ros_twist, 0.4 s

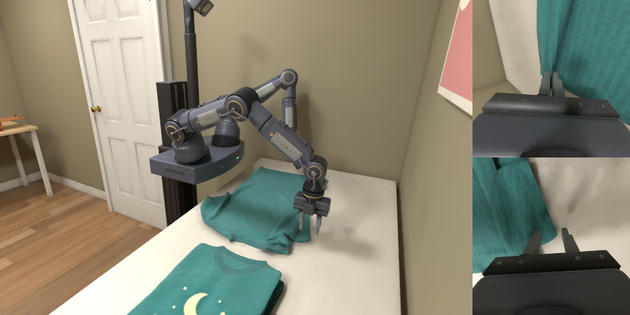R 623 -232 42, 0 0 -100, 100 0 0, 42. L 529 261 33, 67 0 -74, -74 0 -67, 4. Base. Camera 779 -1021 580, -46 82 -34, 87 49 -1

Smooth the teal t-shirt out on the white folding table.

right_twist: {linear: {x: 0.000, y: -0.002, z: -0.060}, angular: {x: 0.00, y: 0.00, z: 0.00}}
right_gripper: {position: 0.042}
left_twist: {linear: {x: 0.000, y: 0.000, z: 0.000}, angular: {x: 0.00, y: 0.00, z: 0.00}}
left_gripper: {position: 0.006}
cmd_vel: {linear: {x: 0.000, y: 0.000}, angular: {z: 0.000}}
